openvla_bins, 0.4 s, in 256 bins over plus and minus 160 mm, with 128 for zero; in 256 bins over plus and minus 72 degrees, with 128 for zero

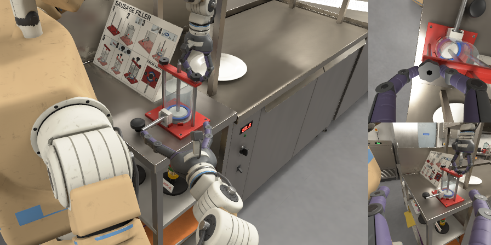R -16 19 781, -31 -54 78, 95 -14 29, 126, tips 0 -74 146, 0 74 147. L 38 -149 1095, -4 78 62, -86 -35 38, 26, tips 0 21 146, 0 -21 146. Base. Camera 778, 4 -78 -62

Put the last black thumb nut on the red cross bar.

128 128 128 128 128 128 255 128 128 128 128 128 128 128 129 128 124 199 184 22 128 128 128 128 128 128 128 128 128
